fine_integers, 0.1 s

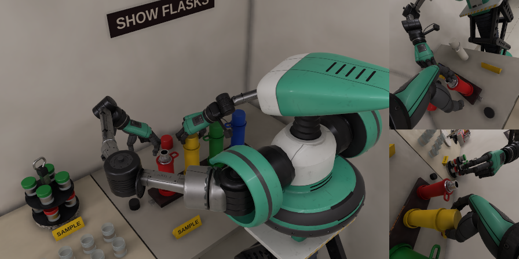R 497 15 220, 45 -12 -89, 31 95 3, 50, tips 14 13 124, 24 77 125, 6 77 125, -10 43 56, -22 42 51. L 498 217 256, -2 0 -100, 47 88 -1, 58, tips 15 -10 124, 24 -83 125, 7 -83 125, -10 -40 66, -22 -39 60. Base. Camera -445 666 1116, 65 -47 -60, -60 -80 -3
49691,1459,21998,4281,26270,-684,4955,1366,1257,12422,2353,7696,12542,638,7728,12517,-994,4293,5572,-2192,4179,5072,49822,21750,25598,-7496,-30319,11,5754,1540,-1027,12426,2358,-8283,12513,667,-8280,12528,-978,-4021,6578,-2157,-3916,5970,0,0,0

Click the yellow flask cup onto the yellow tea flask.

49606,1530,22542,4277,26250,-650,3476,1564,4857,11522,2161,5975,12207,591,5898,11976,-1006,4317,5562,-2121,4095,5139,49740,21748,25643,-7498,-30329,7,5785,1554,-1043,12434,2355,-8303,12513,660,-8241,12528,-981,-4031,6565,-2138,-3915,5973,-5,0,-3
